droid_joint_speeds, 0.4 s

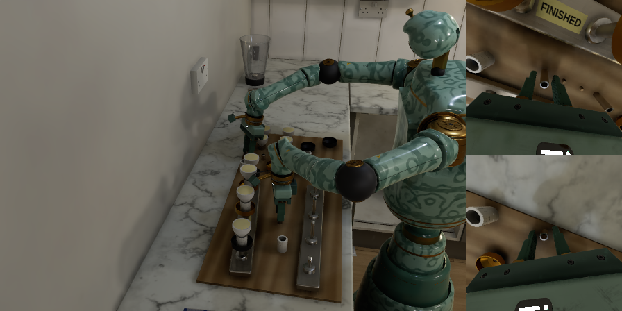R joints 94 14 -109 50 123 -76 21, 641 -136 938, 14 10 -99, 57 -82 -1, 32. L joints 97 48 -104 102 115 -92 93, 475 248 956, 0 0 -100, 21 -98 0, 32. Torso joints 357. Base. Camera 373 1375 1821, 18 -84 -51, -98 -20 -1

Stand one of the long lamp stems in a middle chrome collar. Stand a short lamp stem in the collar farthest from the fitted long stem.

[-0.01, -0.01, 0.00, -0.01, 0.00, 0.00, -0.01, 1.00, 0.00, -0.01, 0.00, -0.01, 0.00, 0.00, 0.00, 1.00, 0.000, 0.000, 0.000, 0.000]
